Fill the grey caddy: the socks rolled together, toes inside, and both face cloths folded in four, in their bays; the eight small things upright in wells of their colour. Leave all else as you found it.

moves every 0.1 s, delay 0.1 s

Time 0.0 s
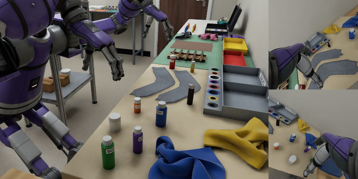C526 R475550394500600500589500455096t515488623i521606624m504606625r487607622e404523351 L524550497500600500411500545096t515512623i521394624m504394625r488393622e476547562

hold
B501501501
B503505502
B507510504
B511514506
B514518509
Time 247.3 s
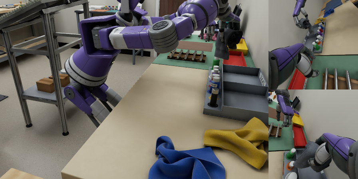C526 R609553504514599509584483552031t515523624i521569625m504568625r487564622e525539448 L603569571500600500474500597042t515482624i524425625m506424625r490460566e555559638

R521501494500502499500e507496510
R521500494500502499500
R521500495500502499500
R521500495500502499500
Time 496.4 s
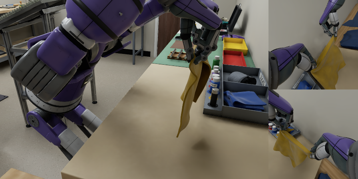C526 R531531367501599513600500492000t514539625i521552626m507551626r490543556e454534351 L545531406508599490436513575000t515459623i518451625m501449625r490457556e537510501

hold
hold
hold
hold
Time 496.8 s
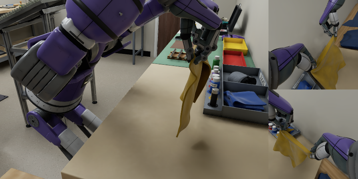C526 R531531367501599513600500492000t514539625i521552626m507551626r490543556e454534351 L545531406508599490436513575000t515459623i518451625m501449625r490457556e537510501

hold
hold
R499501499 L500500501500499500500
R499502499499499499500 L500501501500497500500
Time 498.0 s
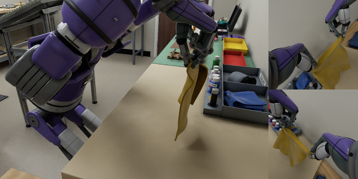C526 R530534367502600506600498501000t514539625i521552626m507551626r490543556e451536351 L544534406511599492420514558000t515459624i518451625m501449625r490457556e535508497

R498505501497496499500 L498505501501489499500
R497505500497496499500 L498504500501489499500
R497505499497495499500 L498504500501489500500
R497505500497495499500 L498505500500490500500
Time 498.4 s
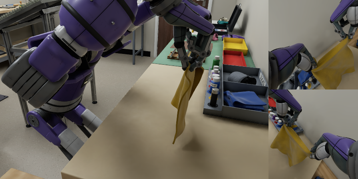C526 R529536368503600501600497507000t514539625i521552626m507550626r490543556e449537350 L543536407512599494411514544000t515459624i518451625m501449625r490457556e533508493

R497506500497496499500 L498505501500490500500
R497506501498496499500 L497504501501489499500
R497505500498496499500 L498504500501489499500
R497505500497496498500 L498505500500490500500e490493492
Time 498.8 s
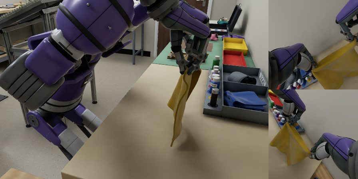C526 R528538368505600497599496515000t514539625i521552626m507550626r490543556e447538350 L542538407514599496405514528000t514459624i518451625m501449625r490457556e530507487

R498504500497496499500 L498504500500491500500e490492494
R499503500498497499500 L498502501500493500500
R499503500499498499500 L499502501500495500500
L500502500500497500500
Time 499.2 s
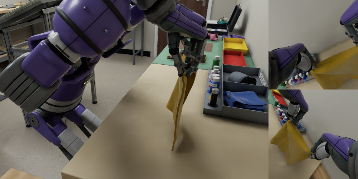C526 R527539368507600493598495520000t514539625i521552626m507550626r490543556e445539349 L541539407514599498402514516000t514459624i518451625m501449625r490457556e527505485

R499502500500499500500
hold
hold
hold
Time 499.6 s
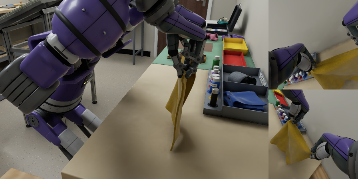C526 R527540368507599493598494521000t514539625i521552626m507550626r490543556e445539349 L541540407514599498402514513000t514459624i518451625m501449625r490457556e527505484

hold
hold
hold
hold
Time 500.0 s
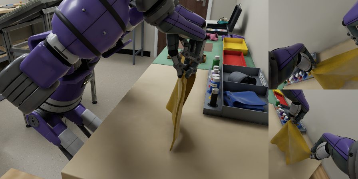C526 R527540368507599493598494521000t514539625i521552626m507550626r490543556e445539349 L541540407514599498402514513000t514459624i518451625m501449625r490457556e527505484

hold
hold
hold
hold
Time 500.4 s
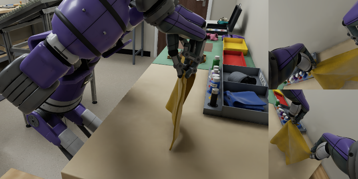C526 R527540368507599493598494521000t514539625i521552626m507550626r490543556e445539349 L541540407514599498402514513000t514459624i518451625m501449625r490457556e527505484

R503500498 L503499499500501499500
R507499496501501499500 L507499497500503498500
R512499494501503498500 L512499494500505498500
R516499492500504497500 L515498492500506497500
R519498490500504497500 L519497490499507496500
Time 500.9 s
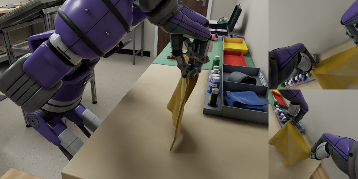C526 R530539366509599493598493519000t514539625i521552626m507550626r490543556e447539349 L544540405516599498403516517000t514459624i518451625m501449625r490457556e527506484

R522498488501504497500 L522497489499508496500
R524498488501504497500 L524498488499508496500
R524498488500504496500e513495503 L524498488499508496500
R523498489500504496500 L524498489499507496500e503504501
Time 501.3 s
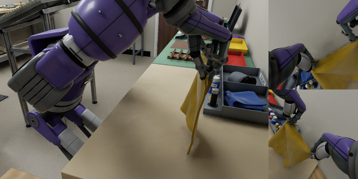C526 R539539362512599494599489513000t514539625i521551626m507550626r490543556e453539350 L553538400521598495406521527000t514459623i518451625m501449625r490457556e529508484

R522497489500504496500 L524498489498507496500
R523498489500504496500 L524498489498507496500
R524500489500504496500 L525499489498506496500
R524499488499504495500 L525499489498506495500
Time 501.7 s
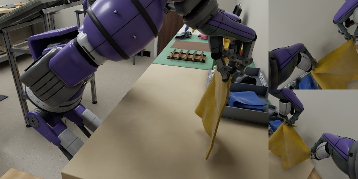C526 R550538357517598493598483507000t514539625i521551626m507550626r490543556e458537352 L563538395525596491411527536000t514459623i518451625m502450625r490457556e531511484

R523499489499503495500 L524499489498506495500
R524499489500503494500 L524499489497506495500
R523499489500504494500 L525499490497506496500
R524500490499504494500 L525499490497505496500e502508496
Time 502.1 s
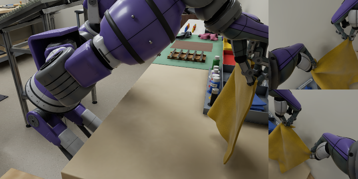C526 R561537352524597492597476501000t514539625i521551626m507550626r490543556e465538354 L574537390530594485416534542000t514459623i518450625m502450625r490457556e532515482

R523500490499504495500 L524499490497505495500e501506495
R523500489499504494500 L525500490497505495500e501508495
R524501489500503493500 L525501490497505495500
R524503489500504494500 L525503490497506495500
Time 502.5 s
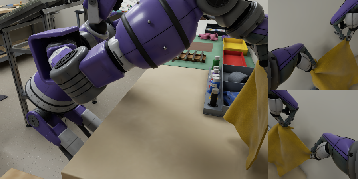C526 R573537346532594490594467495000t514539625i521551626m507550626r490543556e472538357 L586537385535591479422541547000t515459623i518450625m502450625r490457556e533519479

R522504490499505494500 L524504490497506495500
R518508491499505493500 L520508491497506495500
R511513493499505493500 L514513494497507495500
R498515499499504496500 L500515499499505497500
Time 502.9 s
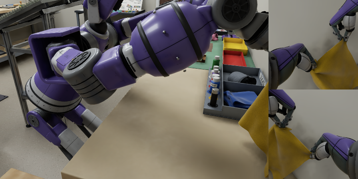C526 R581539342539591487591460490000t514539625i521551626m507550626r490543556e476540358 L595539381538588473428547551000t515459623i518450625m502450625r490457556e533524476

R486515505500502499500 L487515505500503500500
R479514507500501501500 L480514508501502502500
R477514508500501503500 L478514509502501503500e507495517
R478513508501501503500e479503492 L479513508503500503500
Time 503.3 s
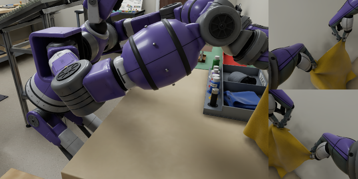C526 R576546344540590485590458486000t514539625i521551626m507550626r490543556e466545353 L590546382537588471431547555000t515459623i518450625m502450624r490457556e538525484

R478513508501500503500e479503493 L479512508503501503500
R478513507501500503500e480503494 L479512508503501504500
R478514507501500503500e479502494 L479514508503501504500
R478516507501501504500 L480515507503501504500
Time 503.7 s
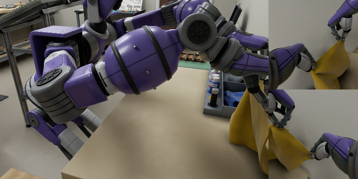C526 R566552348537592485591461485000t514539625i521551626m507550626r490543556e457547350 L580552386533591474430542557000t515459623i518450625m502450624r490457556e540524489

R479515507501501504500 L481515507503501504500
R480516507501501503500 L481515507503501503500
R481518507501501503500 L481518507503502503500
R482518506500501504500 L482518507503502503500e503501506
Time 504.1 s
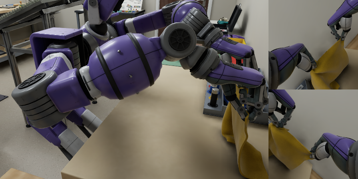C526 R558558350533593486592465483000t514539625i521551626m507550626r490543556e450548349 L572558389528593477429537560000t515459623i518450625m502450624r490457556e541525491

R483518506500502504500 L483518506e502500505
R485516505501502503500 L486516505502501502500
R487514504501501503500 L489514504502501502500
R491509502 L492509503501501502500
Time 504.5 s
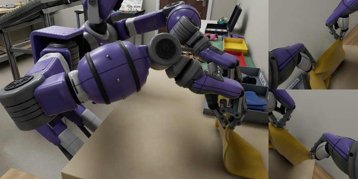C526 R551566353529595485593469481000t514539625i521551626m507550626r490543556e444549348 L565566392525594479429533562000t515459623i518450625m502450624r490457556e542526493

R495506501 L495506502501501501500
R498503501500500501500 L498502501
R499501500
hold
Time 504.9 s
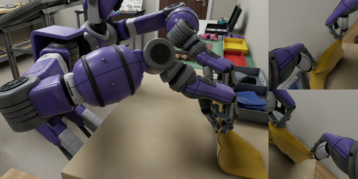C526 R548569354527595486594470480000t514539625i521551626m507550626r490543556e442550348 L562569392523595480429531563000t515459623i518450625m502450624r490457556e543527493

hold
hold
L500500501
hold
hold
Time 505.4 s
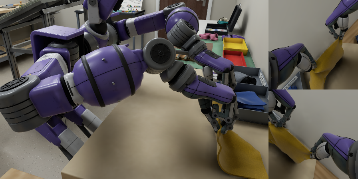C526 R548569354527595486594471480000t514539625i521551626m507550626r490543556e442550348 L562569393523595480429531563000t515459623i518450625m502450624r490457556e543527494

R498502500500500501500 L498503501
R495505501 L495506502501500501500
R491509503501501502500 L492509503502501502500
R488512504501501503500 L488512504502501503500
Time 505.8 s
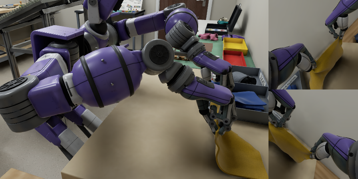C526 R546571355525596486594473480000t514539625i521551626m507550626r490543556e440550348 L560571393522596481429529564000t515459623i518450625m502450624r490457556e543528494

R486515505501501504500 L485515505503501503500
R484518506501501504500 L484518506504501504500
R483519505501502504500 L483519506504502504500e501503500
R483518505501501505500 L483519506503502504500e501502501
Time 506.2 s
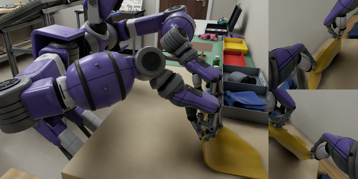C526 R540577357520597487595477478000t514539625i521551626m507550626r490543556e437551348 L554578395517597485429523566000t515459623i518450625m502450624r490457556e544530494

R482518506501501505500 L483519506503501504500
R483519506501501504500 L483519506503501504500
R483519506501501504500 L483518506503501503500
R483519506501501505500 L483519506504501503500
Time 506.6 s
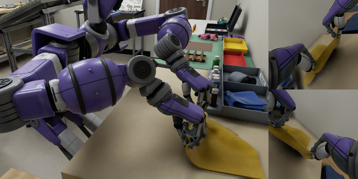C526 R532586360514598488596484476000t514539625i521551626m507550626r490543556e431551349 L546586398511599488429516568000t515459623i518450625m502450624r490457556e544532493

R483519505501501505500 L483519506504501503500
R484519505501500504500 L484519506503501503500
R485516505501500504500 L486516505503501503500e500504498
R488513504501501503500 L489513504e500502498
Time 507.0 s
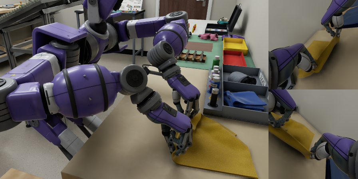C526 R524595363507599489596491475000t514540625i521551626m507550626r490543556e426551350 L538595401506600493429509570000t515459623i518450625m502450624r490457556e544535491

R492509502501501502500 L492508503502500501500
R495506501 L495506502
R498503501500500501500 L498503501
L499501501500500501500
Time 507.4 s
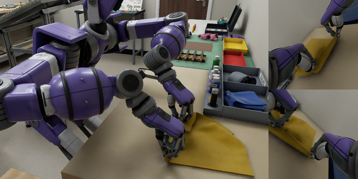C526 R521598364504599490596493474000t514540625i521551626m507550626r490543556e424551350 L535598402505600495429507570000t515459623i518450625m502450624r490457556e544536491

hold
hold
R500500499
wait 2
Lt503476488m503510494
Lt502487494i503507497m504503497r500501502
Lt501508499i505491500m503489500r500501505
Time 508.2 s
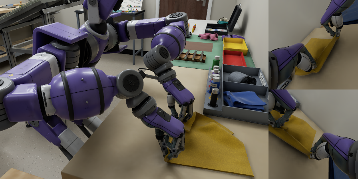C526 R521598364504599490596493474000t514540625i521551626m507550626r490543556e424551350 L535598402505600495429507570000t515459623i518450625m502450624r490457556e544536491

Lt500523501i503477501m503478501r500502509
Lt498527502i503475501m502478501r500502508
Li502481500m502483500
Lt499507500i501493499m501493500
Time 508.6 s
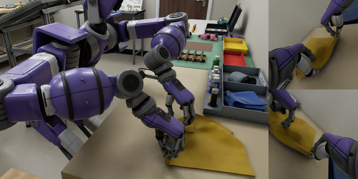C526 R521598364504599490596493474000t514540625i521551626m507550626r490543556e424551350 L535598402505600495429507570043t515483624i524425626m506425625r490460566e544536491

Li500498500
Lt500499500
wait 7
L501496501500501499500
L502490501
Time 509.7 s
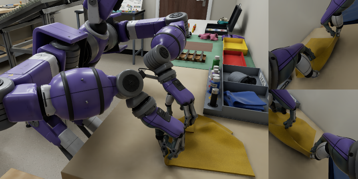C526 R521598364504599490596493474000t514540625i521551626m507550626r490543556e424551350 L535598402505600495429507570045t515484624i524423626m506423625r490460566e544536491

L502483502499502499500
L504478503498503499500
L508474505498503499500e501486514
L513473506498504498500e501485517
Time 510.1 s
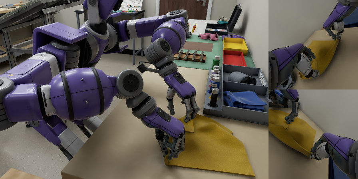C526 R521598364504599490596493474000t514540625i521551626m507550626r490543556e424551350 L537590403506600493432509573045t515484624i524423626m506423625r490460566e545532495

L518473506497505497500
L522477506497505497500
L526480505497505498500
L527482505497505498500
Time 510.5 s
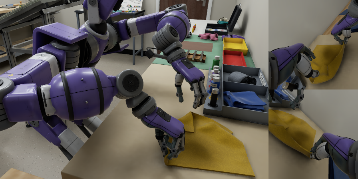C526 R521598364504599490596493474000t514540625i521551626m507550626r490543556e424551350 L545578406510599488438515577045t515484624i524423626m506423625r490460566e546528504

L523485505497504498500
L518488505497503498500
L513492503498502498500e500497509
L508495501499502499500
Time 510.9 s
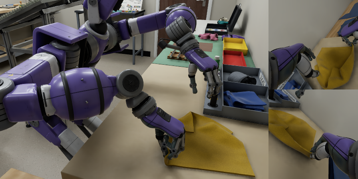C526 R521598364504599490596493474000t514540625i521551626m507550626r490543556e424551350 L554573407512598484442520579045t515484624i524423626m506423625r490460566e547529510

L504497501
hold
L500500500
hold
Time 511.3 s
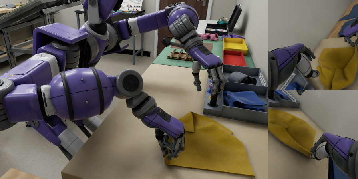C526 R521598364504599490596493474000t514540625i521551626m507550626r490543556e424551350 L557571408512598483444521580045t515484624i524423626m506423625r490460566e547528511

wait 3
R502495501500498501500 L500499502499499502500t500495500i500506500m500505500
R505489503499497501500 L499498504498499504500
R508483505498495501500 L498496508497499506500t500495500i500506500m500505500
R511476505497493502500 L498495511496498509500t500496500m500504500
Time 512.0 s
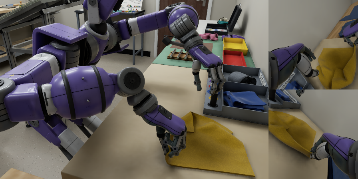C526 R522595364504599489597494477000t514540625i521551626m507550626r490543556e426551350 L556571408509598482443521579038t515480624i524428626m506427625r490460566e547528512

R513470506496491503500 L498494513494498511500t500496499i500503499m500502499
R515467508495490504500 L497493513493498513500t501489498i499506499m500505499r500499498
R516465509495489504500e529492498 L497494514493497514500t500499500i500501500m500501500r500499500
R515465509495488504500 L497494514493497514500t500495499i500502499m500503499r500500499
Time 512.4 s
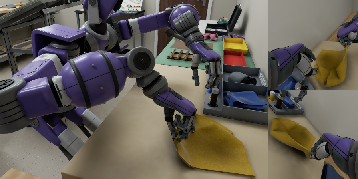C526 R528583367501599484599497490000t514540625i521551626m507550626r490543556e435551348 L554568413494596473437517576027t515474624i523433625m506431624r490460565e548531521

R514467508493487503500 L496495513493497513500t499504501i501497500m500498501r500501501
R514468508492487503500 L497496511493496512500
R513469508492487503500 L497498510494496511500m500498501r500500501
R511473508492487502500 L497498508494497509500
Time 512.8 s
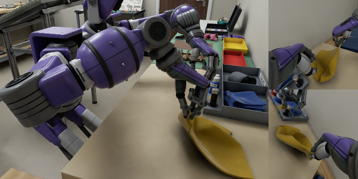C526 R534568370500597474600502509000t514540625i521551626m507550626r490543556e448546349 L552565419478590462430512571027t515474624i524432625m506431625r490460566e548535530

R510476507491486501500 L497499506494496508500t500501500
R508477506491486501500 L498500505495496508500e499505512
R507478505491487500500 L498500505495496507500e498503511
R507480505491487500500 L497501504495496506500
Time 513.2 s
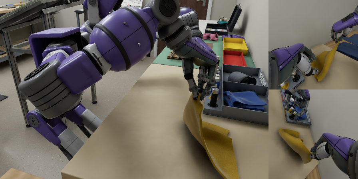C526 R539556373505592462595507530000t514540625i521551626m507550626r490543556e457542351 L551565421469583453425509565029t515475624i524431625m506431625r490460566e547539535

R506481505491486499500 L497502503495496506500
R505481505491487498500 L498501502495497506500
R504481504491487498500 L497501501495497505500
R503480503491487497500 L497502502495496505500
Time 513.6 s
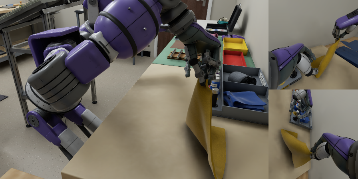C526 R542547375515586452588511547000t514540625i521552626m507550626r490543556e461539352 L550565422464576445421506561029t515475624i524431625m506431625r490460566e547541539

R502481503491487497500 L497502501495496505500
R502481503492487496500 L498502501495496505500
R501480501493486495500e495493500 L498502501495496504500
R500480500493486495500 L497502501494497504500
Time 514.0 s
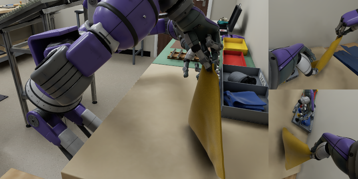C526 R544538376529578445577515562000t513540625i521551626m507550626r490543556e462536353 L548565423462568438417504555029t515475624i524431625m506431625r490460566e546545541

R500480500493487494500 L496502500494497505500
R500480500494487493500m498485492 L497502500495497504500
R499481499494487493500 L498502500495497504500
R498481499494487493500 L497501500494497504500
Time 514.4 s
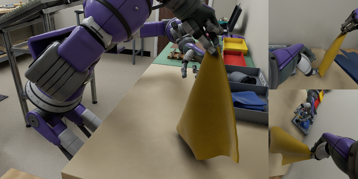C526 R545528376550568446563515576000t513540625i521551626m506549625r490543556e459535352 L547566423461560430414503550029t515475624i524431625m506431625r490460566e546550544

R498480499494487493500 L497502500494497504500e498508504
R499480498494487493500 L497502499495497504500
R498480498494487493500 L497502499495497504500
R498482497494487493500 L497503499495497504500
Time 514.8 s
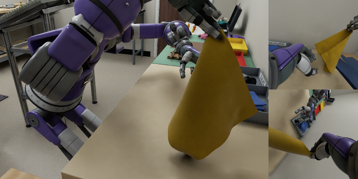C526 R545520376565558451550517585000t513540625i521551626m506549625r490543556e457534352 L546566422461552424411502546029t515475624i524431625m506431625r490460566e545553545

R498483498495488494500 L497502500495497504500
R499486499496491495500 L498501500496498503500
R499490499497494497500 L499500500497499502500
R500495499498496498500 L499500500498499501500
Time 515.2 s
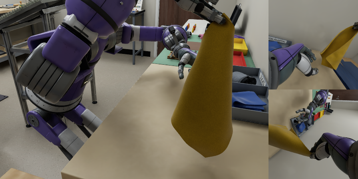C526 R544512375578548459536520591000t513540625i521551626m506549625r490543556e456535352 L545567422462544419410500543029t515475624i524431625m506431625r490460566e544558546

R500497499
hold
hold
hold
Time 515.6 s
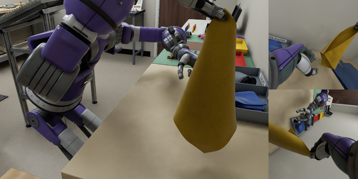C526 R544510375580546461533520592000t513540625i521551626m506549625r490543556e456535352 L544567422462542418409500542029t515475624i524431625m506431625r490460566e544560546

hold
hold
hold
hold
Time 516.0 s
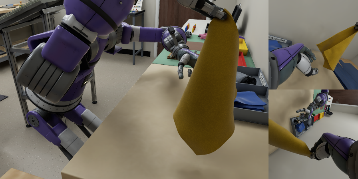C526 R544510375580546461533520592000t513540625i521551626m506549625r490543556e456535352 L544567422462542418409500542029t515475624i524431625m506431625r490460566e544560546

hold
hold
hold
hold
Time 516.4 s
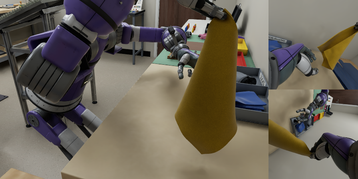C526 R544510375580546461533520592000t513540625i521551626m506549625r490543556e456535352 L544567422462542418409500542029t515475624i524431625m506431625r490460566e544560546

hold
hold
hold
hold
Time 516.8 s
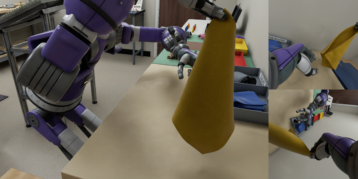C526 R544510375580546461533520592000t513540625i521551626m506549625r490543556e456535352 L544567422462542418409500542029t515475624i524431625m506431625r490460566e544560546

hold
hold
hold
hold
